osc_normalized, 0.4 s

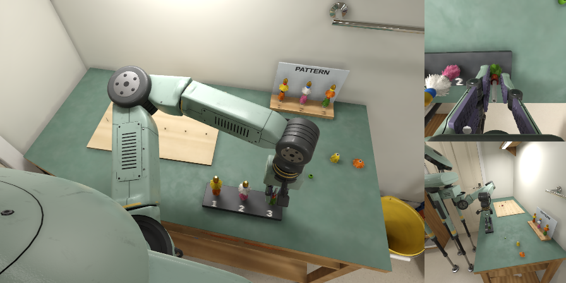R 488 -237 85, 0 0 -100, 0 -100 0, 16. Base. Camera 178 -151 738, 56 15 -82, 22 -97 -2

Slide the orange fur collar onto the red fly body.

[-0.001, -0.001, 0.020, 0.000, 0.000, 0.000, 0.61, 0.000, 0.000, 0.000]
